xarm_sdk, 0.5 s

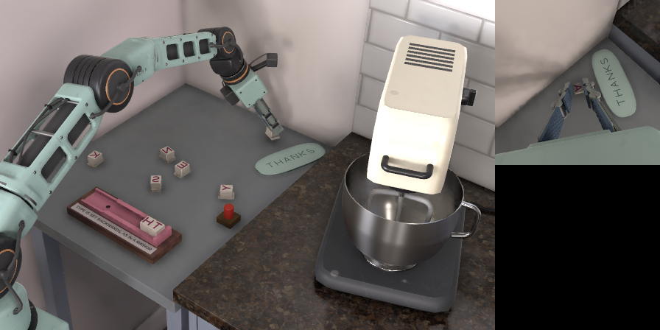R 833 -89 900, 43 -29 -85, -55 -83 1, 25. Base. Camera -486 -730 1903, 70 37 -61, 49 -87 3
arm.set_servo_cartesian([833.0, -89.4, 900.5, 179.6, -31.5, -33.4])
arm.set_gripper_position(152)
base.move(0.0, 0.0, 0.0)

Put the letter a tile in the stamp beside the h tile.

arm.set_servo_cartesian([720.3, -43.0, 939.1, 179.4, -18.5, -1.7])
arm.set_gripper_position(93)
